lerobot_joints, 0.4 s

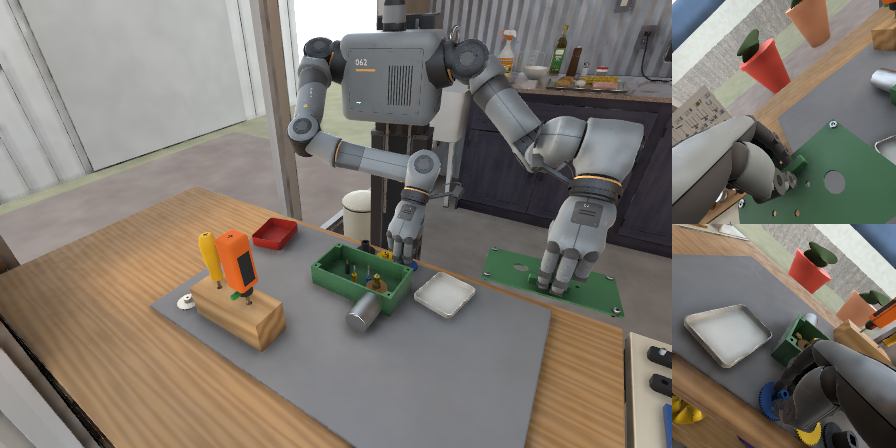R joints 57 2 -84 83 19 -91 105, 477 183 30, -1 1 -100, 99 -16 -1, 5, tips 17 34 123, 25 58 125, 6 52 124, -13 42 57. L joints 20 45 6 94 48 -78 -5, 615 446 163, 0 0 -100, -99 16 0, 6, tips 18 -37 124, 25 -60 124, 6 -58 124, -13 -38 60. Torso joints 668. Camera 1143 325 548, -76 -38 -53, -42 91 -4
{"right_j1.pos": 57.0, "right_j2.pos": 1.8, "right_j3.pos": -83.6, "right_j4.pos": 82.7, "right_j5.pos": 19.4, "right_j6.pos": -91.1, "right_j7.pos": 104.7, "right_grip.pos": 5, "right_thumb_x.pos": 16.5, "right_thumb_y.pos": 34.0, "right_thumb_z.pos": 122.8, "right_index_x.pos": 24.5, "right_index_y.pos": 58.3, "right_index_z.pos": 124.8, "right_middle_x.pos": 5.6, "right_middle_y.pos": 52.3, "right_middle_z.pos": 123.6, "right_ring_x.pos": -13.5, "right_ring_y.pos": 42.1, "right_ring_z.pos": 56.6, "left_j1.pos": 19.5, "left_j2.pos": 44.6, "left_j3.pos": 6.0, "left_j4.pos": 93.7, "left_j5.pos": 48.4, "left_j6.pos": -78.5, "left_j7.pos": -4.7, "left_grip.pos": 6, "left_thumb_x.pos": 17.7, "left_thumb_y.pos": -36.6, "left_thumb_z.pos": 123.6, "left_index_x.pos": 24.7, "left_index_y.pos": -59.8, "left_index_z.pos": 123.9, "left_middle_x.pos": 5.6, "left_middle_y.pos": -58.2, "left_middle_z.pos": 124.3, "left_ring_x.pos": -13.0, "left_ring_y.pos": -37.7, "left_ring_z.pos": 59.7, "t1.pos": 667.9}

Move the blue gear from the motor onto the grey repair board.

{"right_j1.pos": 57.1, "right_j2.pos": 1.8, "right_j3.pos": -83.5, "right_j4.pos": 82.8, "right_j5.pos": 19.4, "right_j6.pos": -91.2, "right_j7.pos": 104.7, "right_grip.pos": 4, "right_thumb_x.pos": 16.5, "right_thumb_y.pos": 33.9, "right_thumb_z.pos": 122.8, "right_index_x.pos": 24.5, "right_index_y.pos": 58.9, "right_index_z.pos": 125.3, "right_middle_x.pos": 5.6, "right_middle_y.pos": 52.4, "right_middle_z.pos": 123.6, "right_ring_x.pos": -13.3, "right_ring_y.pos": 41.3, "right_ring_z.pos": 57.0, "left_j1.pos": 19.6, "left_j2.pos": 44.7, "left_j3.pos": 6.0, "left_j4.pos": 93.7, "left_j5.pos": 48.4, "left_j6.pos": -78.6, "left_j7.pos": -4.7, "left_grip.pos": 0, "left_thumb_x.pos": 21.8, "left_thumb_y.pos": -66.2, "left_thumb_z.pos": 110.3, "left_index_x.pos": 23.7, "left_index_y.pos": -45.9, "left_index_z.pos": 118.3, "left_middle_x.pos": 5.6, "left_middle_y.pos": -44.0, "left_middle_z.pos": 117.4, "left_ring_x.pos": -13.3, "left_ring_y.pos": -38.0, "left_ring_z.pos": 59.2, "t1.pos": 667.9}
